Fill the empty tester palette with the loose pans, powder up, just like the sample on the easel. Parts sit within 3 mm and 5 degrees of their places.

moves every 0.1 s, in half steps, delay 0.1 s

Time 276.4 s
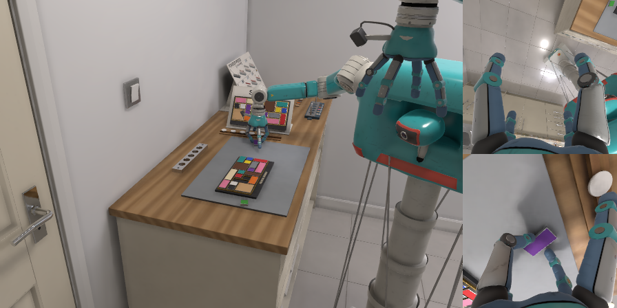C526 R532669638500600501600500509024t500482623i596500608m500519623r404500609e603603626 L576550410500600500431500572126t500573623i573500623m500427623r427500623e643523406

Rt500505500m500495500
Rt500505500m500495500
Rt500502499m500497498
Rt500506497i497500502m500490495r501500501
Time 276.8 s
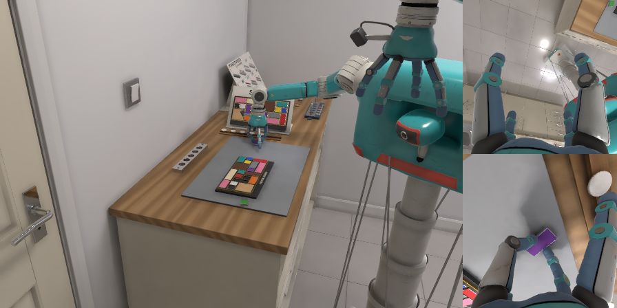C526 R532668638500600501600500509015t500487624i596500608m500515624r404500609e603603626 L576550410500600500431500572126t500573623i573500623m500427623r427500623e643523406

Rt500507496i495500504m500488494r504500503
R500500500t500508497i495500504m500488495r506500505
Rt500508496i495500504r505500504
R500494500i495500504m500488494r505500504
R500486500i494500504r505500504
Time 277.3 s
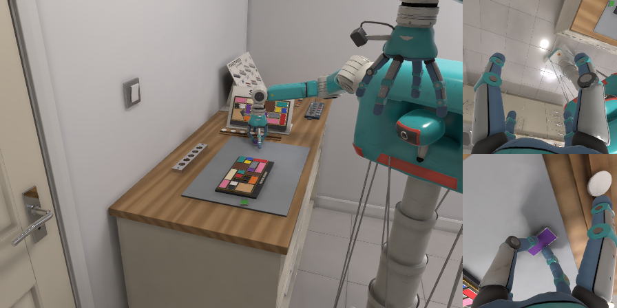C526 R532668638500600501600500509012t500488623i591500613m500513623r409500613e603603626 L576550410500600500431500572126t500573623i573500623m500427623r427500623e643523406

R500472503i494500504r506500504
R500462500i494500504r504500503
R497462488498496499500i494500503
R495468473498490499500i494500503r502500501
